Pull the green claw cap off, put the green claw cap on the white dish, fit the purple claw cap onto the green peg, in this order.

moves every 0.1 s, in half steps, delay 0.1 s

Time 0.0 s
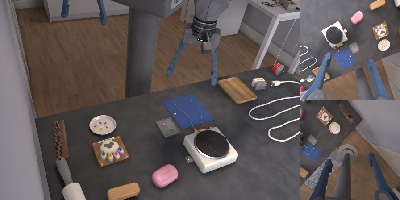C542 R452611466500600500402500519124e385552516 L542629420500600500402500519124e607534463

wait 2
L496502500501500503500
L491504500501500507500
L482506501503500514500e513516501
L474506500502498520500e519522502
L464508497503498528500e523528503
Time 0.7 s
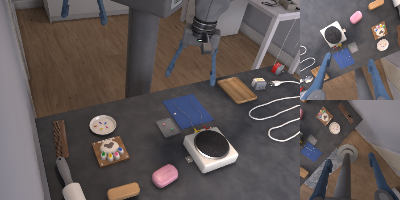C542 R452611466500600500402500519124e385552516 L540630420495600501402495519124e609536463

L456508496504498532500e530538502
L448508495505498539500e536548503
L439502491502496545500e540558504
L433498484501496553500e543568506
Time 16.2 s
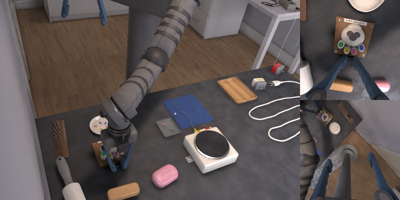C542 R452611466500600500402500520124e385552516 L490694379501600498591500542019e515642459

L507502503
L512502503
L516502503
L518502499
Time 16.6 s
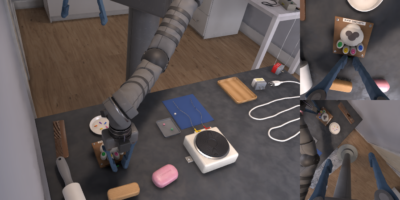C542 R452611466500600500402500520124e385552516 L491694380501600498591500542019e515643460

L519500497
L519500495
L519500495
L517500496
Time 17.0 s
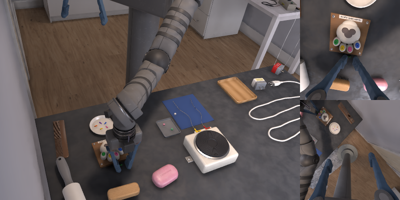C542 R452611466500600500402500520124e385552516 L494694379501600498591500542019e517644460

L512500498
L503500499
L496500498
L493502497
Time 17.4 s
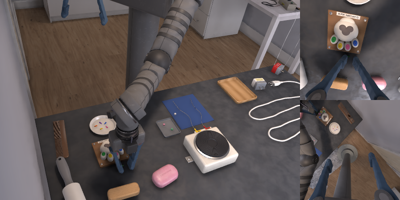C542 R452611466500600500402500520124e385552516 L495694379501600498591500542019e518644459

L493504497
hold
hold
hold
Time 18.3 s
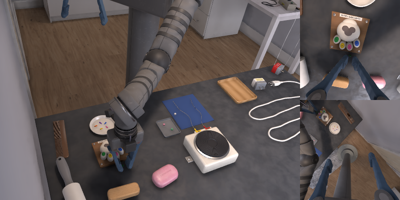C542 R452611466500600500402500520124e385552516 L494692379501600498588500548009e517643459

L495490502500434500500e484492502
L494490504500426500500e482492501
L494492504500422500500e482490501
L492494503500420500500e480490502
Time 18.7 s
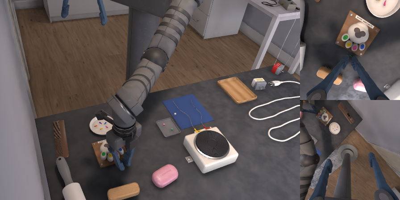C542 R452611466500600500402500520124e385552516 L494690379502600498564500577009e514641459

L493498501500420500500
L493500501500420500500
L493500501501420498500
L492500503500422500500
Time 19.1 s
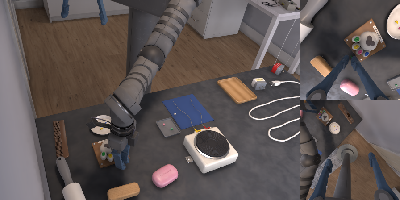C542 R452611466500600500402500520124e385552516 L492690379502600499525500597009e510640460

L492500503500422500500
L492500503500424500500
L492500503500426500500
L495500502501438498500
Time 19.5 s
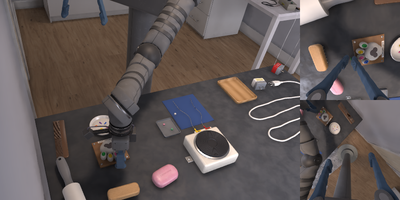C542 R452611466500600500402500520124e385552516 L491690380502600500483500598009e507638460

L497500501501452498500e496496498
L497500501500470500500
hold
hold
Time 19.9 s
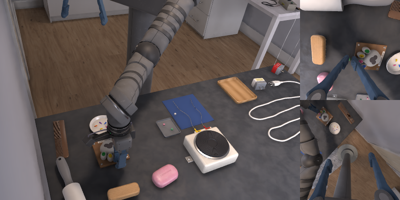C542 R452611466500600500402500520124e385552516 L491690380502600501462500592009e507637460

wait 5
L507508499500496500500
L513514499500494500500
L513520499
L509520500
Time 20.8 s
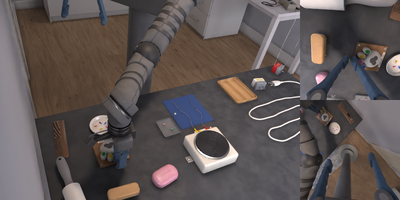C542 R452611466500600500402500520124e385552516 L492691380502600501460500591009e507638460

L503518499
L500516500
L500516500
L500516500
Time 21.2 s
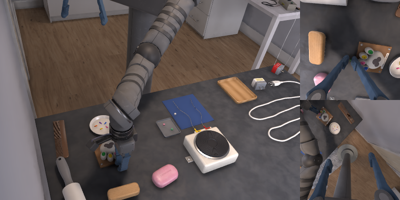C542 R452611466500600500402500520124e385552516 L492694380502600501459500591009e507638460

hold
hold
hold
L501510498
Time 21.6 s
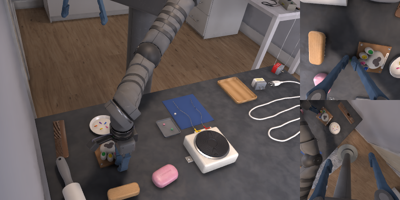C542 R452611466500600500402500520124e385552516 L492694380501600501459499591009e508638460

L502504496
hold
L503506497
L504508495
hold
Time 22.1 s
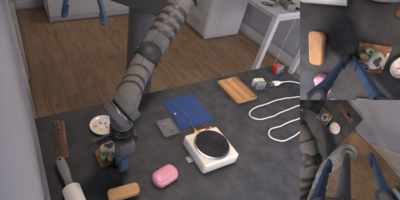C542 R452611466500600500402500520124e385552516 L492694379502600501459499591009e508638460

hold
hold
hold
L502504501
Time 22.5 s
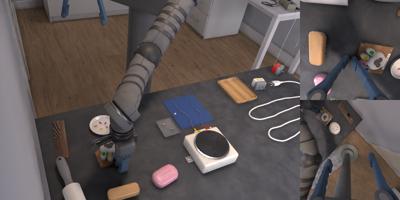C542 R452611466500600500402500520124e385552516 L493694379502600501459500591009e508638460

L502508501
L502510501
L502512501
hold
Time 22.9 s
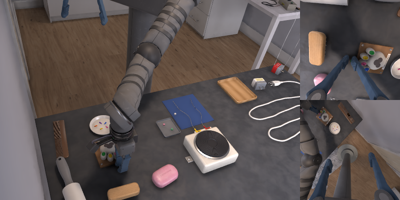C542 R452611466500600500402500520124e385552516 L492695379502600501459500591009e508638460

hold
hold
L502508501501500498503
L502506501501500498503
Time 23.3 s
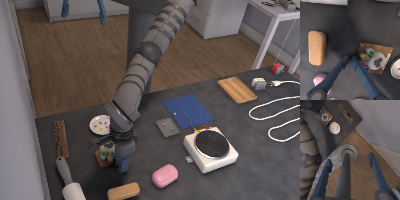C542 R452611466500600500402500520124e385552516 L492695379502600501459500591009e508638460

L503506499500500500503
L503506499500500500503
L502506501500500500496
L502506501
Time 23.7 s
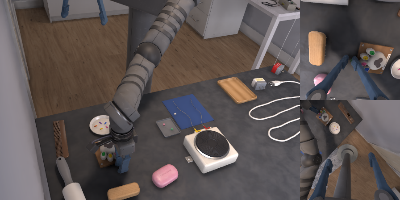C542 R452611466500600500402500520124e385552516 L493695379502600501459500591012e508638460

hold
hold
hold
hold
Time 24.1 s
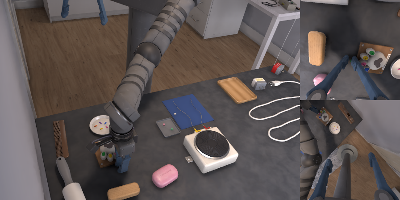C542 R452611466500600500402500520124e385552516 L492695379502600502459499591003e508638460

hold
L501500498
L501496498
L501494498
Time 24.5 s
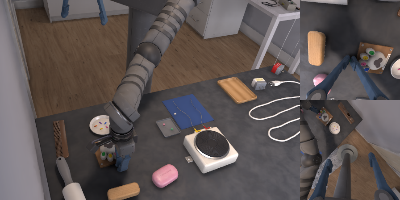C542 R452611466500600500402500520124e385552516 L492695379502600502459499591002e508638460

L501492498
L500494500
hold
hold
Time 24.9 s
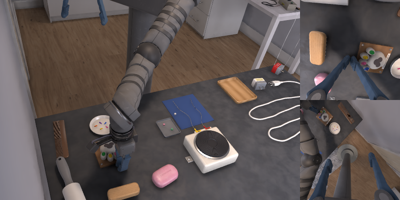C542 R452611466500600500402500520124e385552516 L493694379502600501459500591002e507638460

hold
hold
L500498500
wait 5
L500494500
L500486500
L500478500
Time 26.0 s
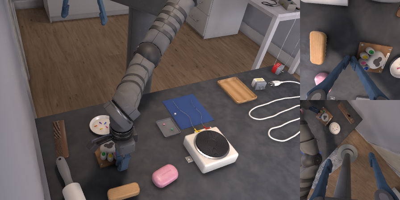C542 R452611466500600500402500520124e385552516 L493693379502600501459500591002e507637460

L500476500
L500480500
hold
hold
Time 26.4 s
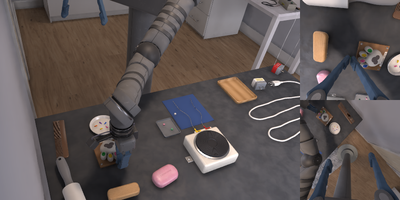C542 R452611466500600500402500520124e385552516 L493690379502600501459500591002e507637459

hold
hold
L502508501500500500507
L501516503
L501522503
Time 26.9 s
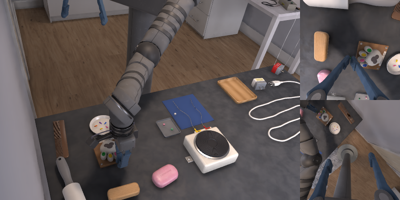C542 R452611466500600500402500520124e385552516 L493690379502600501459500591002e507637460

L499522502
L500518500
L500514500
L502510501
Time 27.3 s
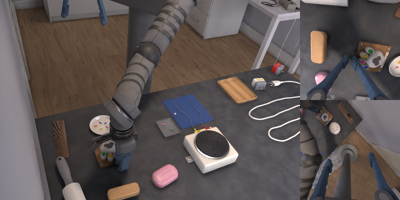C542 R452611466500600500402500520124e385552516 L493693380502600501459500591008e507638460

hold
L502504496
L503502493
L505500489
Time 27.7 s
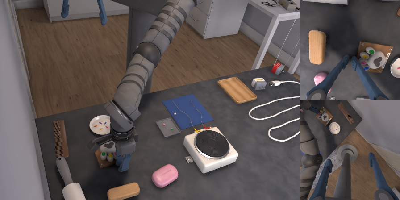C542 R452611466500600500402500520124e385552516 L493694379502600501459500591008e507638460

L506498487
L505498489
hold
L499500502
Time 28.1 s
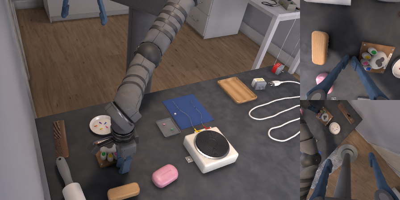C542 R452611466500600500402500520124e385552516 L494694377502600501459500591008e508636458

L496500509
L495500511
L496500509
L498500506
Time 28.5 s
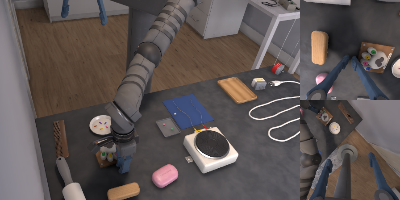C542 R452611466500600500402500520124e385552516 L493694379502600501459500591008e507637460

hold
hold
hold
L499500502e506506501
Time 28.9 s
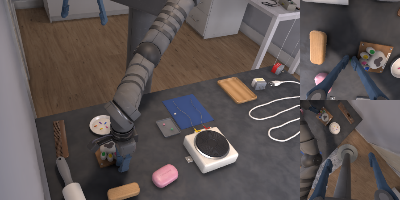C542 R452611466500600500402500520124e385552516 L493694379502600501459500591008e507638460

hold
L499504502
L499506502
L499510502
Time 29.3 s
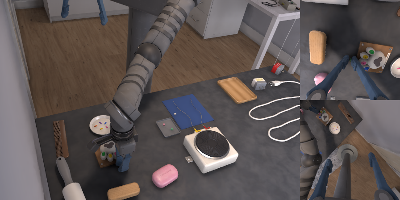C542 R452611466500600500402500520124e385552516 L493694379502600501459500591008e508638460

L500512500
L500510500
hold
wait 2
L500506500500500500497
